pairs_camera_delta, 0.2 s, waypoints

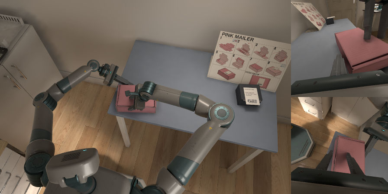R -83 37 1282, -38 26 89, 7 -95 31, 58. L -90 -73 1403, 85 43 31, -25 84 -49, 0. Base. Camera 1207, -3 -51 -86

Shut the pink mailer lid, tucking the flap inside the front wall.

R: position x=+0 y=+7 z=+10 rotation rx=-0.1 ry=+0.0 rz=+0.0 grip=-1 | L: position x=+0 y=+0 z=+0 rotation rx=+0.1 ry=-0.1 rz=-0.1 | base forward=+0 left=+1 turn_left=+0.0
